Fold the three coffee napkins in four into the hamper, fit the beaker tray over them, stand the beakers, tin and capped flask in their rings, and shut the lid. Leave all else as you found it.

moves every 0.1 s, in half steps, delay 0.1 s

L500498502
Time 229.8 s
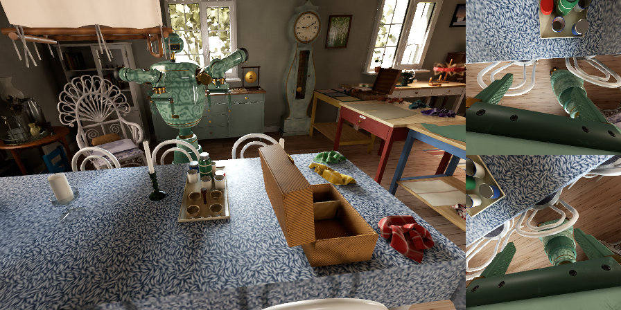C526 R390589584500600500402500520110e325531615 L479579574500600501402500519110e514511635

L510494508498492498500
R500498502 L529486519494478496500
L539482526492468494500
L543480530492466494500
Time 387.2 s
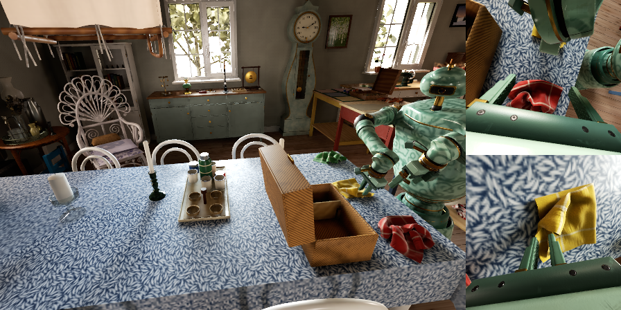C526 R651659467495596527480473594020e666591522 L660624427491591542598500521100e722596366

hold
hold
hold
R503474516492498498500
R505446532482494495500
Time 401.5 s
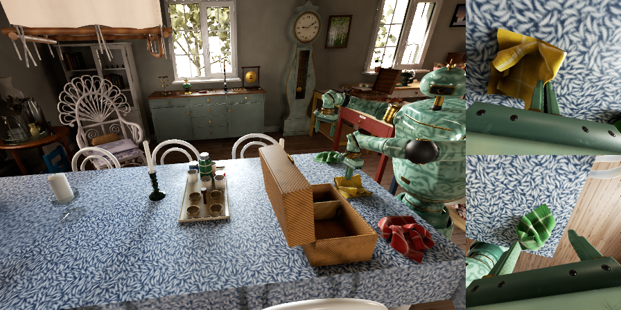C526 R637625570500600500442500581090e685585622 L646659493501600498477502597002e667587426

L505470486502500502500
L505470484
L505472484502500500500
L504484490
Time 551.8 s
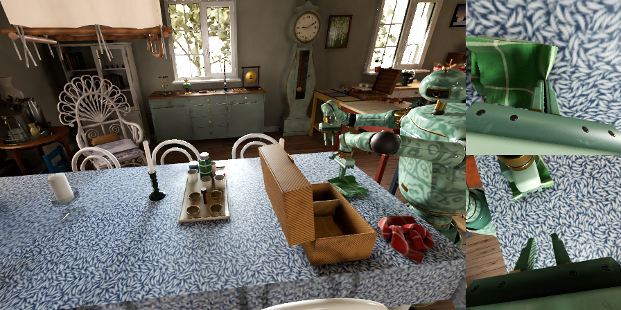C526 R639634547500590457400500500030e694616605 L643664503500600492493507599002e640583439

L502472492
L502482494
hold
hold
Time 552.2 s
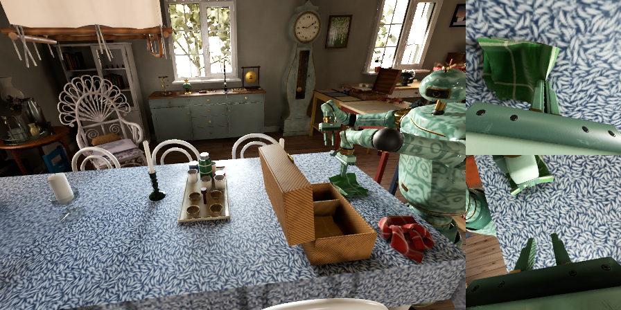C526 R639634547500590457400500500030e694616605 L643660502501600492493508599002e641581438

hold
L502488492502500500500
L503474484504500502500
L503468480
L503468480502500500500
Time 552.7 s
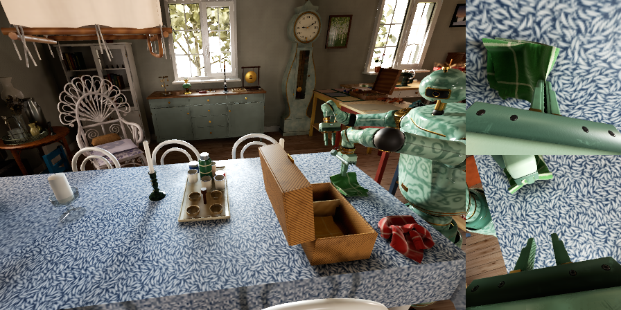C526 R639634547500590457400500500030e694616605 L643658500500600493493507599002e641579435

L503468482502500500500
L503468482504502500500
L503468480
L503468478502500500500
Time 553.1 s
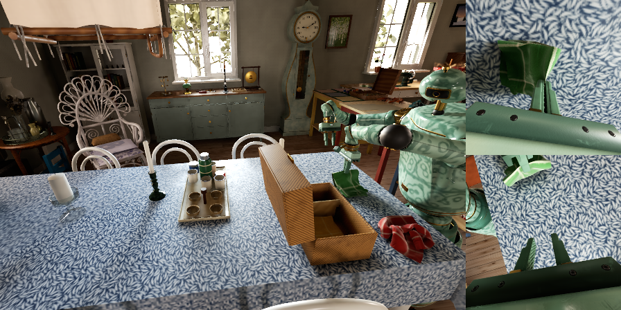C526 R639634547500590457400500500030e694616605 L643651496500600495493505600002e641574429

L503462476502498500500
L501456472504498500500
L501454468
L501454468502498500500
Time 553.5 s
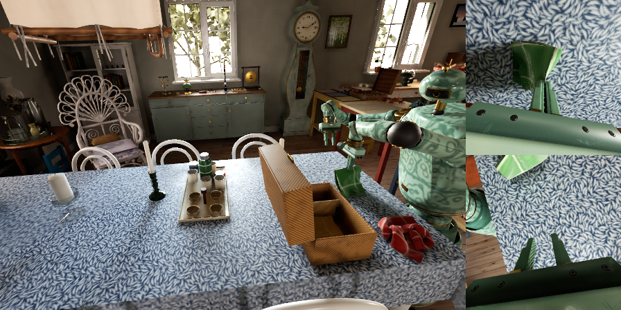C526 R639634547500590457400500500030e694616605 L643643491500600498492502600002e642569422

L503454470502498500500
L501452470
L497448468502500500500
L495444468
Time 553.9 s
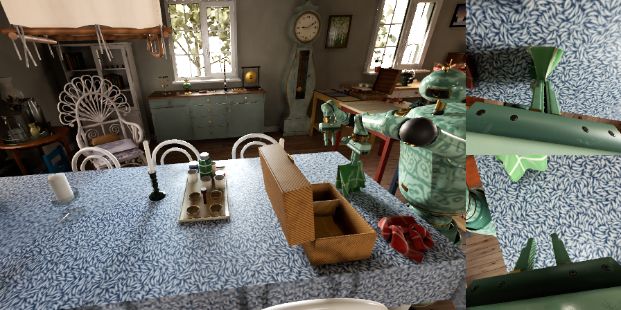C526 R639634547500590457400500500030e694616605 L643633484500600500491500600002e645563413

L495442470
L495446472
L495466482
L498486494
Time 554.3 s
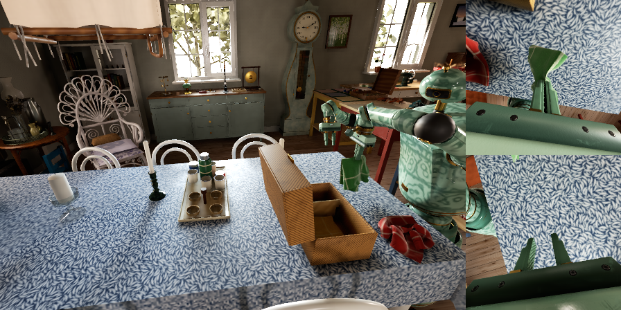C526 R639634547500590457400500500030e694616605 L642621478500600501491499600002e650558406

hold
hold
hold
hold
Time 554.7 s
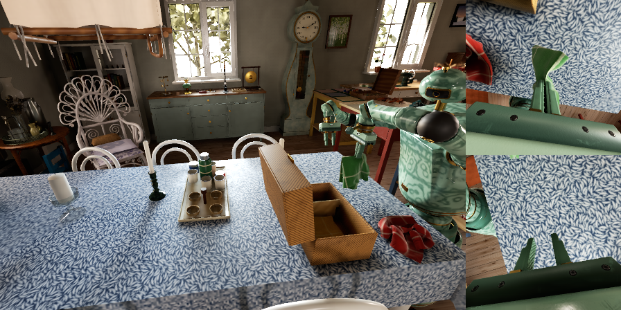C526 R639634547500590457400500500030e694616605 L641620477500600500491500600002e650557405

L502500500
hold
hold
hold
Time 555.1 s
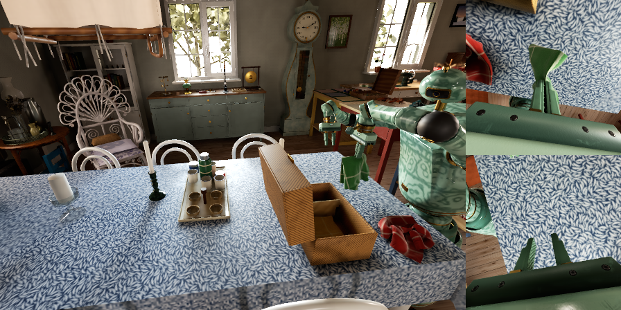C526 R639634547500590457400500500030e694616605 L641620477500600500491500600002e650557405

hold
hold
hold
hold
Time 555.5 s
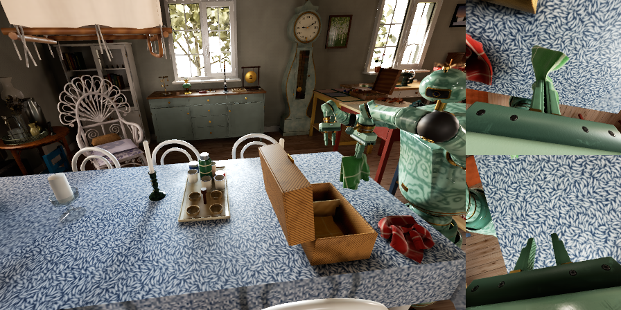C526 R639634547500590457400500500030e694616605 L641620477500600500491500600002e650557405

hold
hold
hold
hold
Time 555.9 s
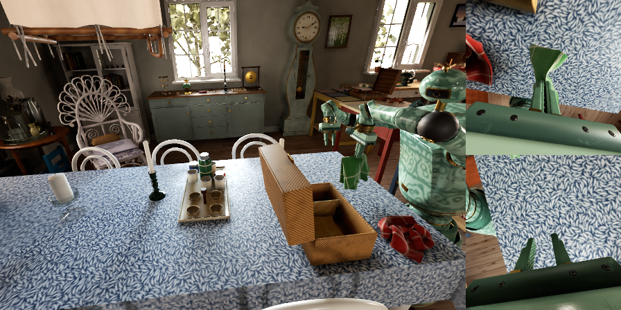C526 R639634547500590457400500500030e694616605 L641620477500600500491500600002e650557405

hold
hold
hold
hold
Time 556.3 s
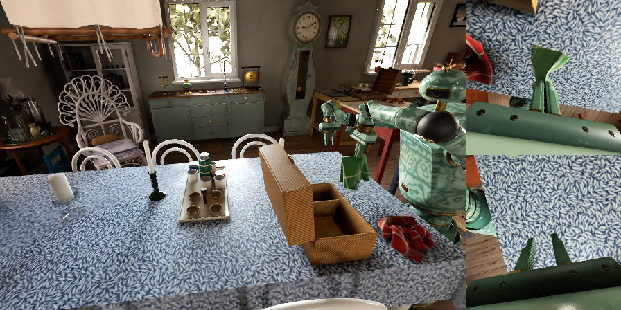C526 R639634547500590457400500500030e694616605 L641620477500600500491500600002e650557405

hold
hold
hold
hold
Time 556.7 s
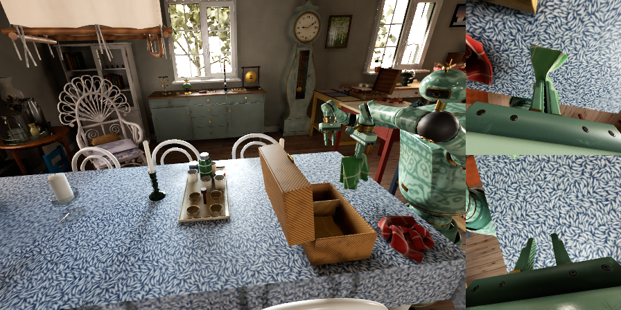C526 R639634547500590457400500500030e694616605 L641620477500600500491500600002e650557405

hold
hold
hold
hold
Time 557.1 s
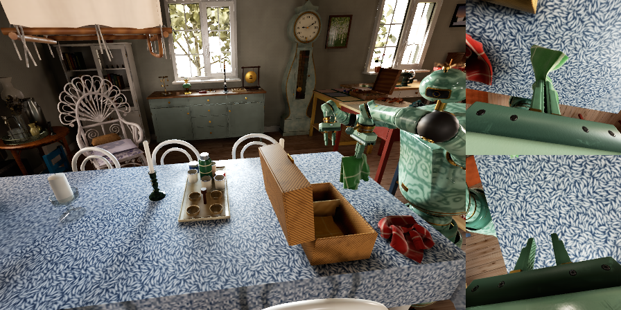C526 R639634547500590457400500500030e694616605 L641620477500600500491500600002e650557405

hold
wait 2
L491478472
L481458443
L479448431
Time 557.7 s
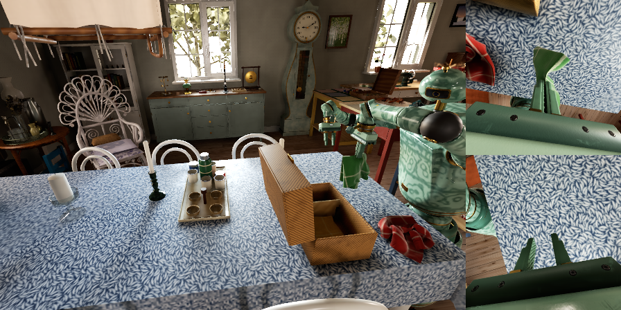C526 R639634547500590457400500500030e694616605 L640617473500600501491499600002e651557403

L481450431498498500500
L479450433
L479450433
L479450431
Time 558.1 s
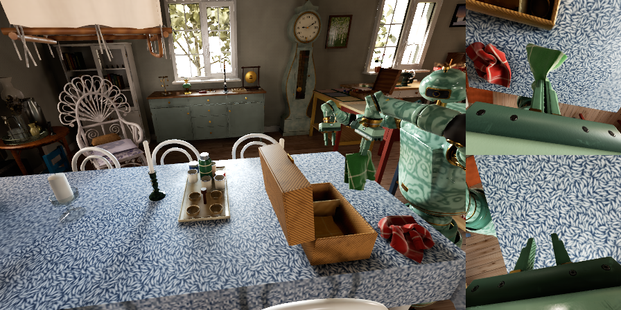C526 R639634547500590457400500500030e694616605 L635606459500600501490499600002e658555391

L477452431
L469468429
L459484426498498500500
L455494424
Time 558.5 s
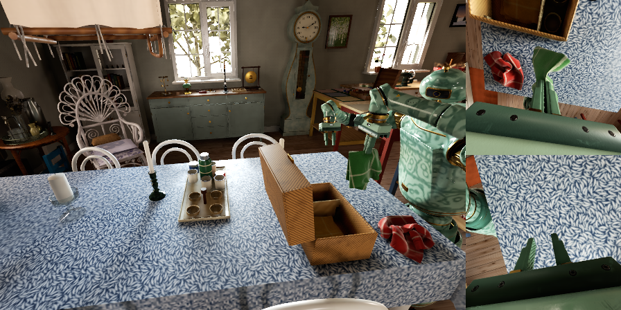C526 R639634547500590457400500500030e694616605 L629598444500600501490500600002e663555382

L455496424
L455494424e505526474
L454494422
L452496422
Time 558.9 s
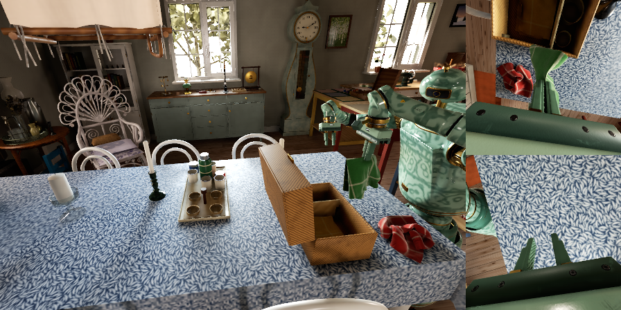C526 R639634547500590457400500500030e694616605 L619597428500600500490500599002e665559376

L453496424
L455494424
L455494426498498502500
L457502438
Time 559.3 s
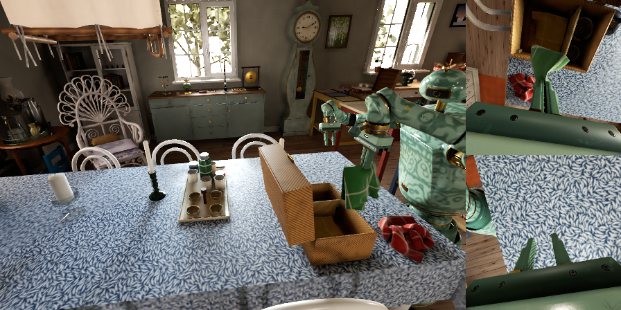C526 R639634547500590457400500500030e694616605 L607596410500600500489500599002e666563373

L458508452
L458510460
L458510462
L458510460
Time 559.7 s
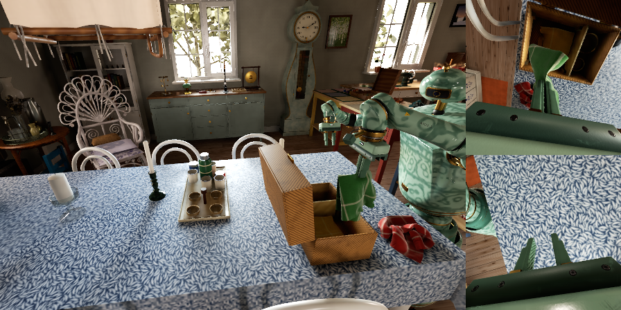C526 R639634547500590457400500500030e694616605 L599598401500600500489500599002e663565374

L460510464
L475508477
hold
hold
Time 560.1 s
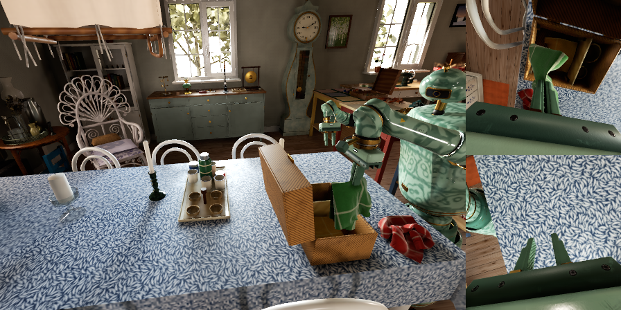C526 R639634547500590457400500500030e694616605 L592600395500600499489501599002e659567377

hold
hold
hold
hold
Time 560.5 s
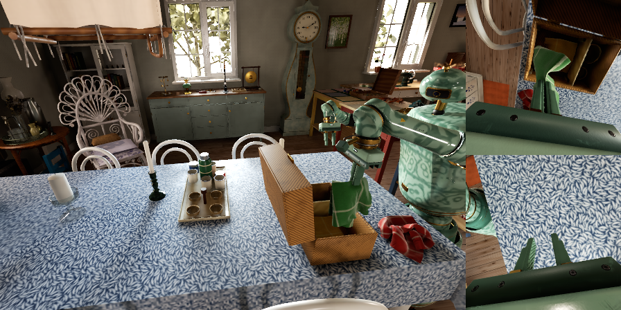C526 R639634547500590457400500500030e694616605 L592600395500600499489501599002e659567377

hold
hold
hold
hold
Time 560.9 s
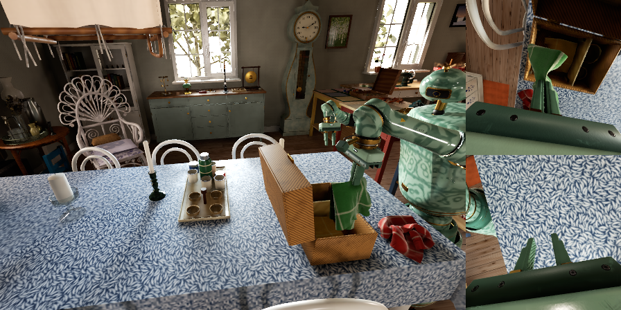C526 R639634547500590457400500500030e694616605 L592600395500600499489501599002e659567377

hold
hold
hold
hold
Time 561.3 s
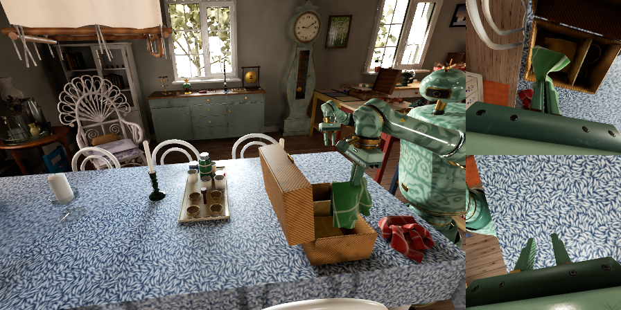C526 R639634547500590457400500500030e694616605 L592600395500600499489501599002e659567377

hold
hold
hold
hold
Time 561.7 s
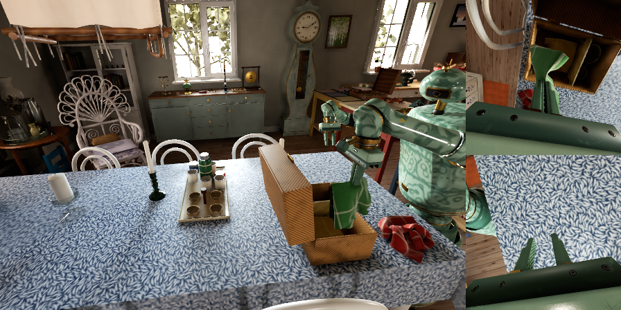C526 R639634547500590457400500500030e694616605 L592600395500600499489501599002e659567377

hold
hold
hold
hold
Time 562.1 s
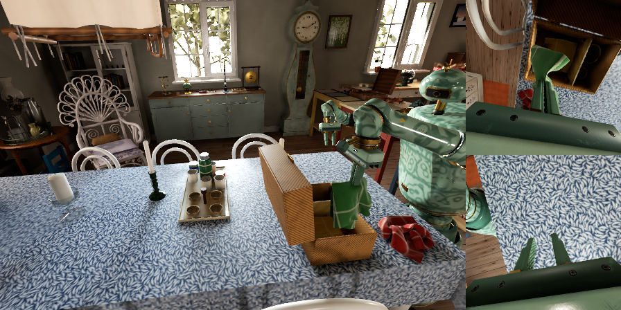C526 R639634547500590457400500500030e694616605 L592600395500600499489501599002e659567377

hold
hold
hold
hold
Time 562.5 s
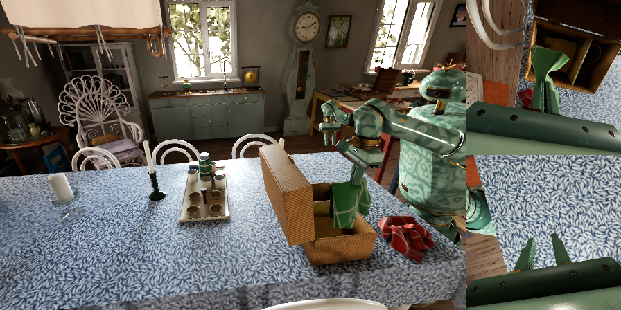C526 R639634547500590457400500500030e694616605 L592600395500600499489501599002e659567377

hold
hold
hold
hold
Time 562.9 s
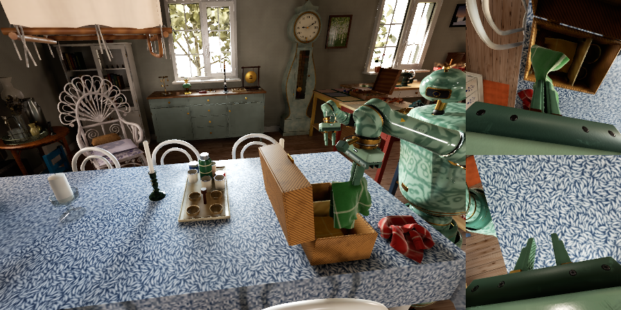C526 R639634547500590457400500500030e694616605 L592600395500600499489501599002e659567377

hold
L494516494
L486534491
L481544487502500500500
